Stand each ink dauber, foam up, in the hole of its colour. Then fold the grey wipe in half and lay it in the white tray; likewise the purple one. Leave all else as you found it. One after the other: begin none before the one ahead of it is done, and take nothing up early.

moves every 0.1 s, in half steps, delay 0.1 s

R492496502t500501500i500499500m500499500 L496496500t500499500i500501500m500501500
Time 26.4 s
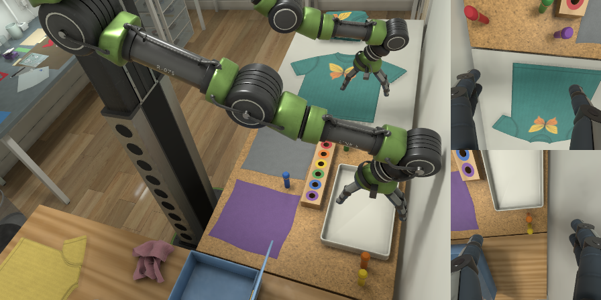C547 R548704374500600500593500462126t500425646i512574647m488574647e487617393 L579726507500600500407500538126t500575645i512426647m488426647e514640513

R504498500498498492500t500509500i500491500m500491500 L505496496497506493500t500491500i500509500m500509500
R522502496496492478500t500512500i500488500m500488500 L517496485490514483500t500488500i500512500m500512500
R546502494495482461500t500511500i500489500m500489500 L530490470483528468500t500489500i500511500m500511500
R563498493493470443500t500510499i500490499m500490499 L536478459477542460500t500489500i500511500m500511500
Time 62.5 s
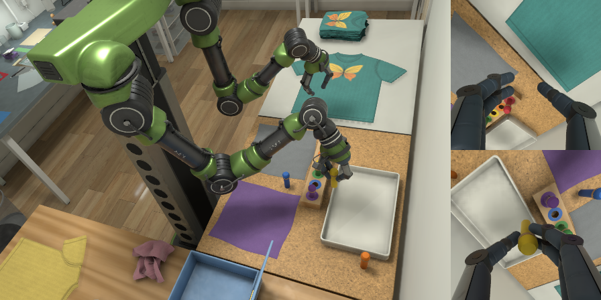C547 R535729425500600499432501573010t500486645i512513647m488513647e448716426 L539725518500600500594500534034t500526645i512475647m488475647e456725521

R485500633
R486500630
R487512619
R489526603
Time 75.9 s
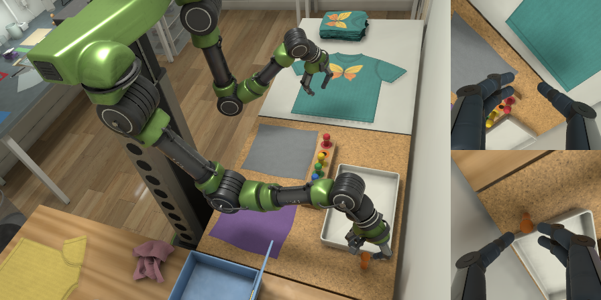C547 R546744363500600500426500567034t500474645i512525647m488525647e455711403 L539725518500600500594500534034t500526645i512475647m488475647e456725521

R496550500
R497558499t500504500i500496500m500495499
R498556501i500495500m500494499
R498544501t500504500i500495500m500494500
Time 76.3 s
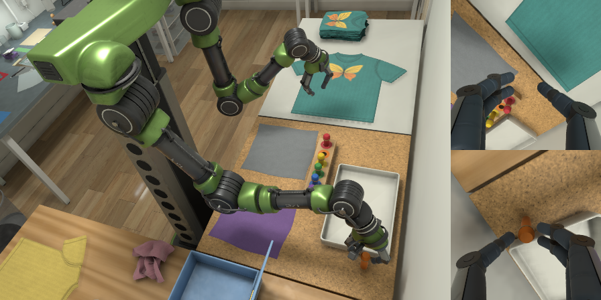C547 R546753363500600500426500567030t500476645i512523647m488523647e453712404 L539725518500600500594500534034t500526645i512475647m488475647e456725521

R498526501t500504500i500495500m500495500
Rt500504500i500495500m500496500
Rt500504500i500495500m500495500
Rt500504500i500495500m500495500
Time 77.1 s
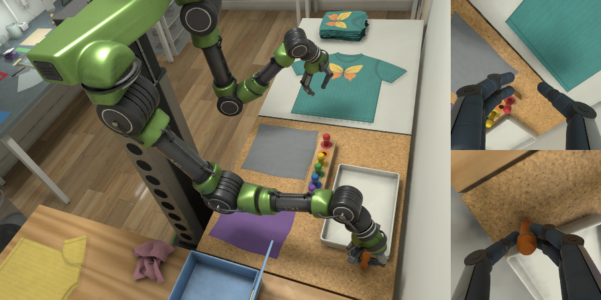C547 R546757363500600500426500567013t500483646i512514647m488513647e452713404 L538725518500600500594500534034t500526645i512475647m488475647e456725521

Rt500507497i500495498m500496498
R497496499t500509497i500494498
R497478499m500496498
R498456501i500494498m500495498
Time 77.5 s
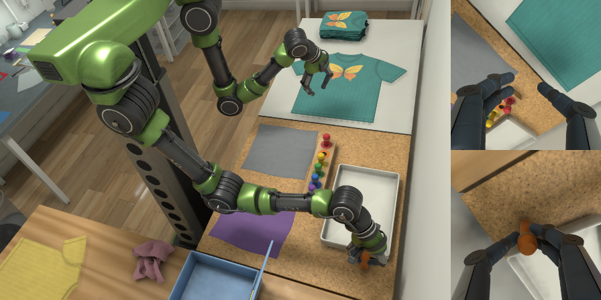C547 R546757363500600500426500567011t500485645i512513647m488512647e452713404 L539725518500600500594500534034t500526645i512475647m488475647e456725521

R500422500m500494498
R499396503
R497380512
R497384530
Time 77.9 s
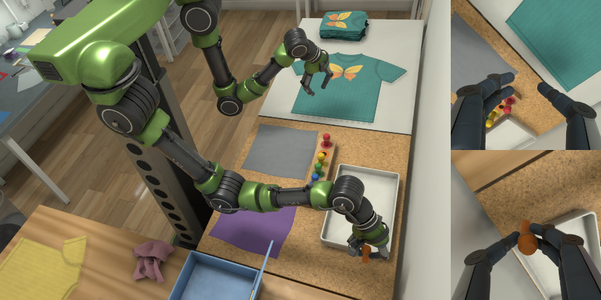C547 R546741364500600500426501567011t500485645i512513647m488512647e455711403 L539725518500600500594500534034t500526645i512475647m488475647e456725521

R491416566t500507497i500493497
R490452600t500508497i500492497m500493497
R485482624t500509497i500491497m500492497
R486494630
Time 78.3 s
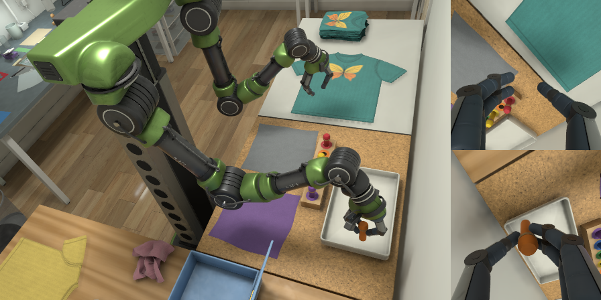C547 R545730378501600500426501567010t500485645i512513647m488512646e456712408 L539725518500600500594500534034t500526645i512475647m488475647e456725521

R484498631501500502500i500492497
R484500631
R484500631
R486500630
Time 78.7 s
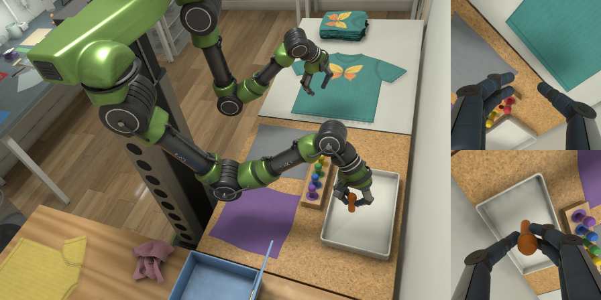C547 R543730398500600500426500567010t500485645i512513647m488512646e453714415 L539725518500600500594500534034t500526645i512475647m488475647e456725521

R486498630
R485498633
R484498631
R484500631
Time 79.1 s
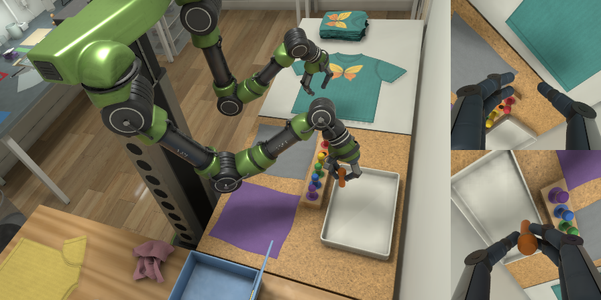C547 R541730422500600500426500567010t500485645i512513647m488512646e452714424 L539725518500600500594500534034t500526645i512475647m488475647e456725521

R486500630
R484500631
R486498630
R485500628
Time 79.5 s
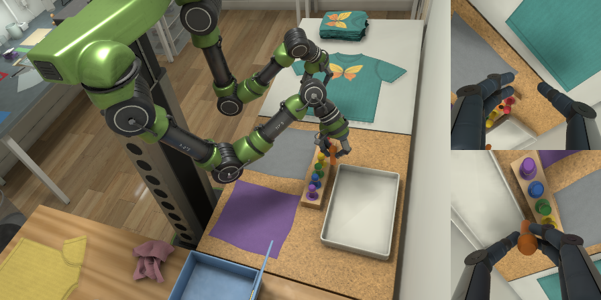C547 R538730448500600500426500567010t500485645i512513647m488512646e452713434 L539726518500600500594500534034t500526645i512475647m488475647e456725521

R487512617
R486528602
R490552569
R494572538
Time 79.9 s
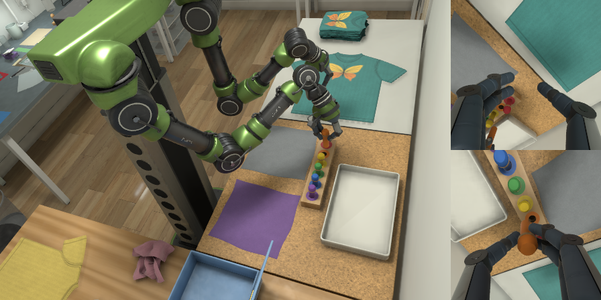C547 R536734466500600499426500567010t500485645i512513647m488512646e452711442 L539726519500600500594500534034t500526645i512475647m488475647e456725521

R495574513
R497562504
R498536501
hold
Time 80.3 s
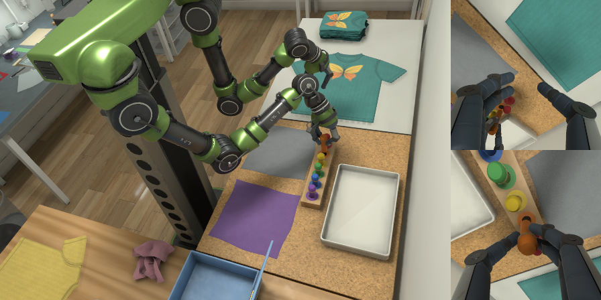C547 R536746468499600500426500567010t500485645i512513647m488512646e450713441 L539725518500600500594500534034t500526645i512475647m488475647e456725521

hold
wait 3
R496498497
R498498496
hold
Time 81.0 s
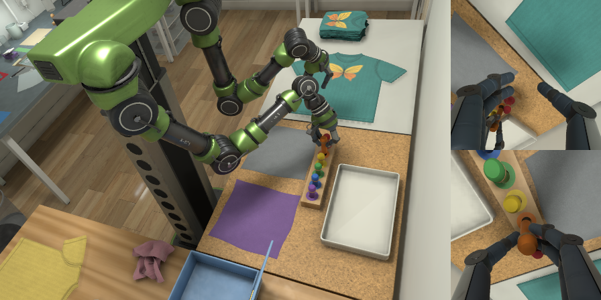C547 R536746468500600500426500567010t500485645i512513647m488512646e449713441 L539726519500600500594500534034t500526645i512475647m488475647e456725521

R498498496
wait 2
R496506500
R494514501
R494522501
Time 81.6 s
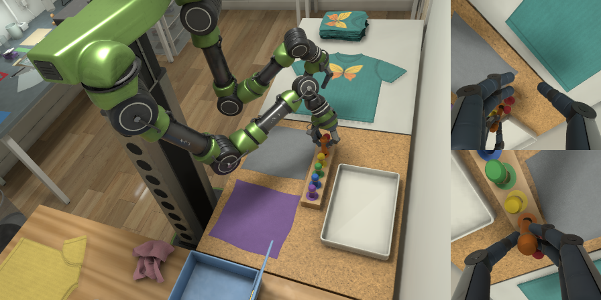C547 R536747468500600500426500567010t500485645i512513647m488512646e449713441 L539726519500600500594500534034t500526645i512475647m488475647e456725521

R498524501
R500526500
R499528498t500507498i500494498m500494498
R499528498t500502499i500498499m500498499
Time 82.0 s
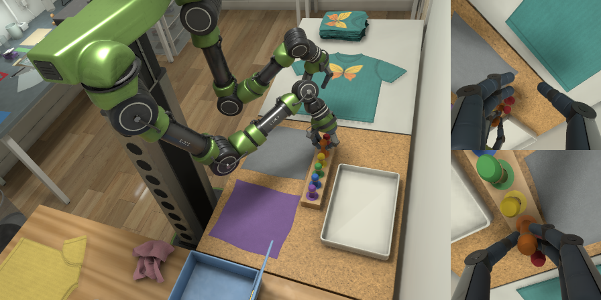C547 R536751468500600500426500567010t500485645i512513647m488512646e448714440 L539725519500600500594500534034t500526645i512475647m488475647e456725521

R499526498t500499500i500501500m500501500
R497516499t500498500i500502500m500502500
Rt500497500i500503500m500503500
R497500499t500496500i500504500m500504500
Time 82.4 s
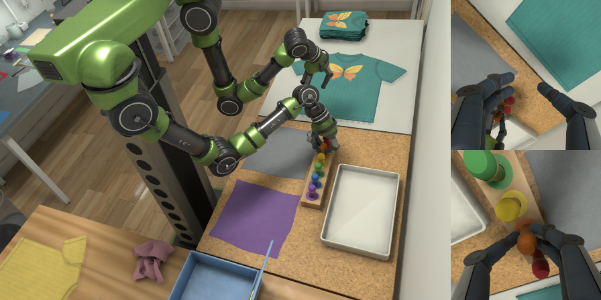C547 R536755468500600500426500567014t500483645i512514647m488514647e448714440 L539726519500600500594500534034t500526645i512475647m488475647e456725521

Rt500490500i500511500m500512500
Rt500493500m500510500
Ri500507500
hold
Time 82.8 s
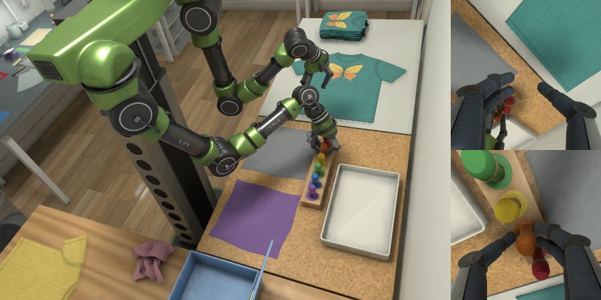C547 R536756468500600500426500567030t500475645i512522647m488522647e448714440 L539726519500600500594500534034t500526645i512475647m488475647e456725521

hold
hold
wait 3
Rt500496500i500503500m500503500 L485512496500504500500t500504500i500497500m500496500
Rt500488500i500512500m500512500 L472528491500510500500t500512500i500488500m500488500
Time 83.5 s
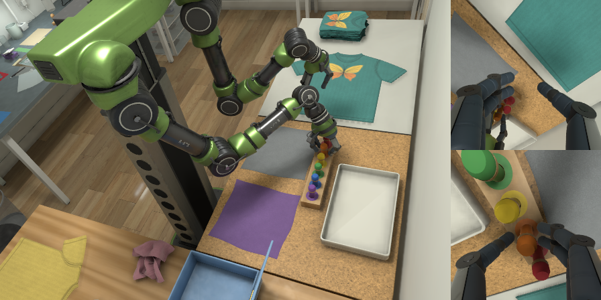C547 R536756468500600500426500567034t500474645i512525647m488525647e448714440 L539726519500600500594500534034t500526645i512475647m488475647e456725521

Rt500480500i500520500m500520500 L449550486500518500500t500519500i500480500m500480500
R497494499m500517500 L434566482500524500500i500483500
R497478499 L422580479500528500500t500510500
R496454500 L416586477498532501500
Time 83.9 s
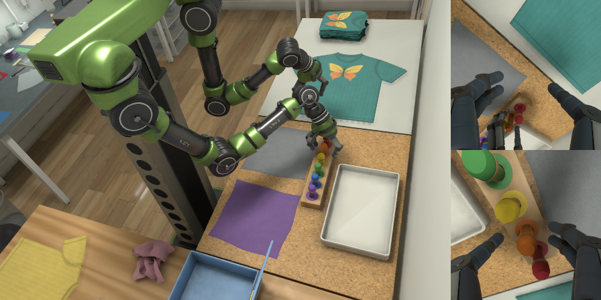C547 R536755468500600500426500567071t500455645i512544647m488543647e448714440 L529737516500600501598500521071t500544645i512456647m488456647e438724524

R488424499 L414588477498532501500
R472412498500498500500 L415588478498532501500
R440444495500490500500 L419584478500532500500
R409494494500480500500 L424578479500530500500
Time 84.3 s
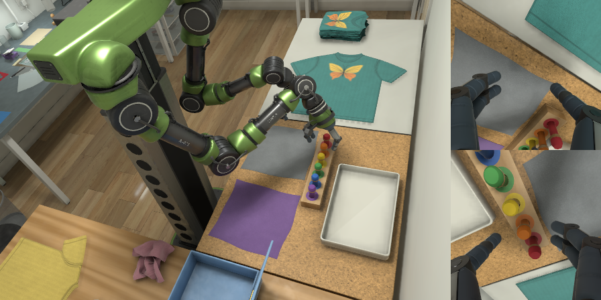C547 R533743468500600500425500566074t500454645i512545647m488545647e448714440 L516750512499600500600501504073t500546645i512455647m488455647e420720528

R386538492501474502500 L439562482500524500500
R379554491501472502500 L454544486500516500500
R376558490501472502500 L474524492
R379560491501474502500 L488510497
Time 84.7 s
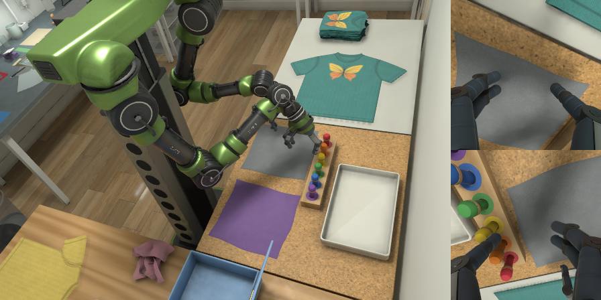C547 R514748467500600500416500554074t500454645i512545647m488545647e433720434 L506761510499600501599501490073t500546645i512455647m488455647e407713534

R381558492501474502500
R388554493501476502500
R409544494500480500500
R433532494500486500500
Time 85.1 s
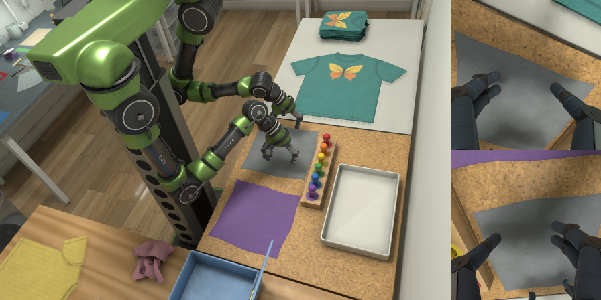C547 R492759465499600500408499539074t500454645i512545647m488545647e411725421 L505762510499600500599501490073t500546645i512455647m488455647e405712534

R463518496
hold
R496502500
hold
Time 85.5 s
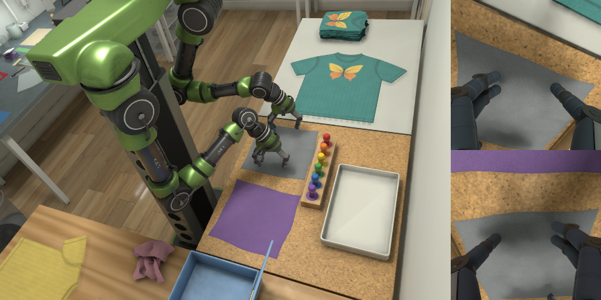C547 R488762465499600500407499536074t500454645i512545647m488545647e407725418 L505762510499600500599501490073t500546645i512455647m488455647e405712534

hold
hold
hold
R501500502
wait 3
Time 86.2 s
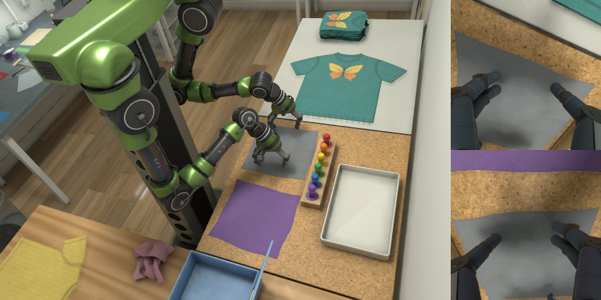C547 R488762465499600500407499537074t500454645i512545647m488545647e407725418 L505762510499600500599501490073t500546645i512455647m488455647e405712534

R497510499 L498510501
R497522499 L499520503498498501500
R497528499500498500500 L499526503
R497524499 L501524502
R498518501 L500518500
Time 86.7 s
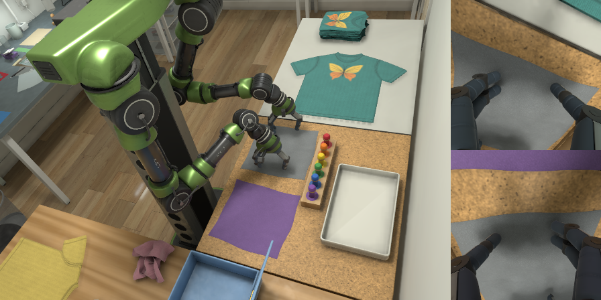C547 R487765465499600500407499536074t500454645i512545647m488545647e407725417 L505764510498600500600502490073t500546645i512455647m488455647e405712534

R500512500 L500514500
R500506500
hold
hold
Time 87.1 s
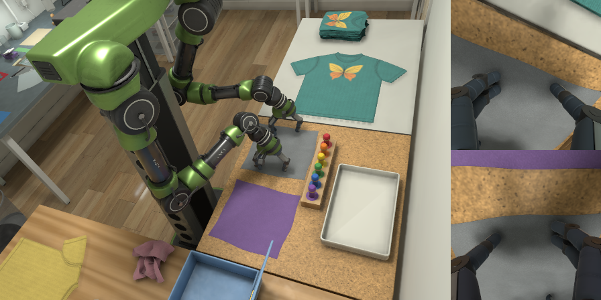C547 R487767465499600500407499536074t500454645i512545647m488545647e406725417 L505767510499600500600501491073t500545645i512455647m488455647e405712534

L498504501500500500500
R500504500 Lt500502501
R500504500500500500500
hold
L500504500t500502500
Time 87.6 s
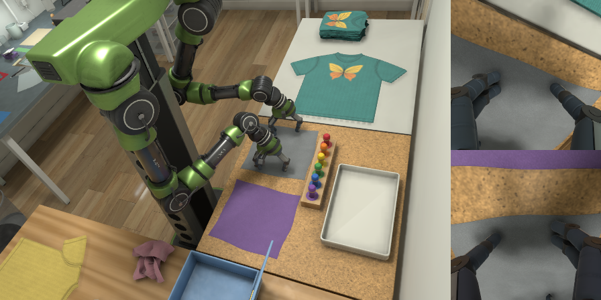C547 R487767465499600501407498536074t500454645i512545647m488545647e406725417 L505767510499600500600501491073t500545646i512455647m488455647e405712534

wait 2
Rt500506500i500495500m500495500 Lt500496500i500505500m500505500
L500504500500498500500
R500504500500502500500 Lt500495500
Rt500505500i500495500m500495500 Li500505500m500505500
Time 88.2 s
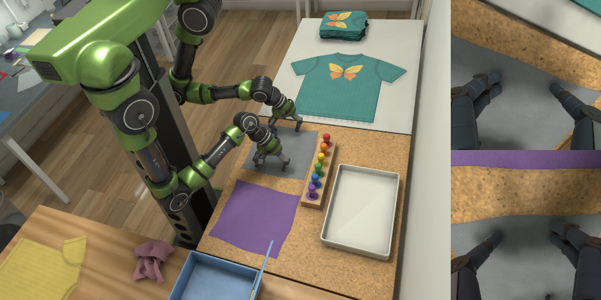C547 R487767465499600501407498536071t500456645i512544646m488543647e406725417 L505767510500600500600500491070t500544646i512457647m488457647e405712534

Rt500505500i500495500m500495500 Lt500495500
Rt500505500i500499500m500495500 Lt500495500
Rm500495500 Li500505500m500505500
Rt500505500m500495500 Lt500495500
R500504500500502500500t500505500 Li500505500m500505500
Rm500499500 L498504501501498502500t500495500i500505500m500505500
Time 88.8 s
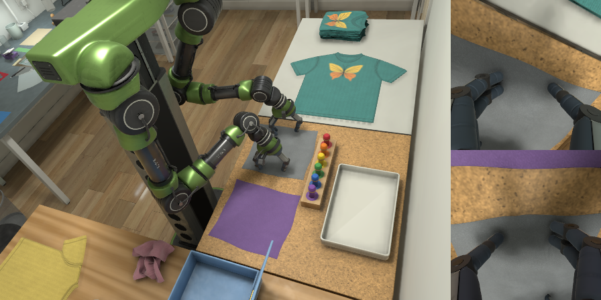C547 R487767465499600501407498536067t500458645i512544646m488541647e406725417 L505767510500600499600500491065t500541646i512459647m488459647e405712534

Ri500497500m500497500 Li500505500
Rt500509500i500493500m500493500 L498506501t500495500i500505500m500505500
Rt500514498i500489499m500489499 L498506501i500505500m500505500
Rt500514498i500488499m500488499 Lt500495500i500505500
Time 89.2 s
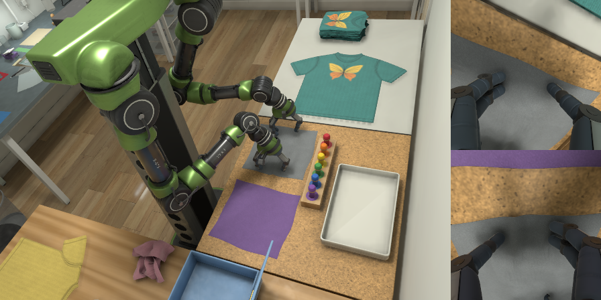C547 R488767465499600501407499537062t500461645i512541646m488540647e406725417 L505767510500600500600500492061t500540646i512462647m488461647e405712534

R497506499500502500500t500513498i500488499m500488499 L498506501500498500500t500499500i500505500m500505500
Rt500510498i500489499m500486498 Li500505500m500505500
Rt500508498i500490499m500486498 Li500505500m500505500
Rt500507499i500491499m500485498 Li500505500m500505500
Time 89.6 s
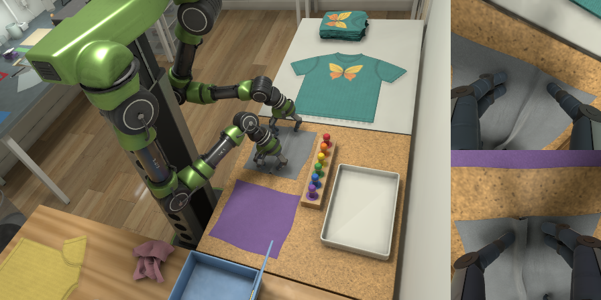C547 R487767465498600501407498538034t500478642i512530645m488529645e406725417 L505767510500600500600500493059t500541646i512465647m488464647e405712534

Rt500506499i500490499m500489499 Li500505500m500506500
Rt500505500i500490499 Lt500499500
Rt500505500i500489499m500494500 Li500505500
Rt500504500i500489499m500495500 L500508500500498500500i500506500
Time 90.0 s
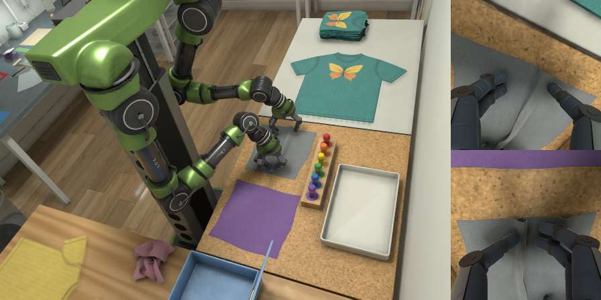C547 R487767465498600501407498538022t500484642i512527645m488519644e406725417 L505767510499600500600501493059t500541646i512466647m488464647e405712534

R504504498499502498500t500504500i500489499m500495500 Lt500499500
Rt500504499i500489498m500496499
Rt500504499m500496499 Lt500498500i500502499m500502499
Rt500504499i500490498m500496499 Lt500492499i500506499m500506499
